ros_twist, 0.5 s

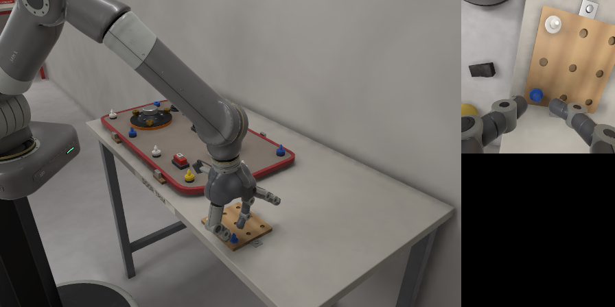R 654 -37 915, 5 9 -99, 52 85 10, 26, tips 0 -25 176, 30 125 157, 0 24 178, -30 124 157. Base. Camera 814 -749 1516, -20 85 -48, 98 21 -2

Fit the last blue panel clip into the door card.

twist: {linear: {x: 0.000, y: 0.001, z: -0.032}, angular: {x: 0.00, y: 0.00, z: 0.00}}
gripper: {position: 0.008}
thumb: {thumb_x: 0.000, thumb_y: 0.018, thumb_z: 0.000}
index: {index_x: 0.000, index_y: 0.000, index_z: 0.000}
middle: {middle_x: 0.000, middle_y: -0.016, middle_z: 0.000}
ring: {ring_x: 0.000, ring_y: 0.000, ring_z: 0.000}
cmd_vel: {linear: {x: 0.000, y: 0.000}, angular: {z: 0.000}}
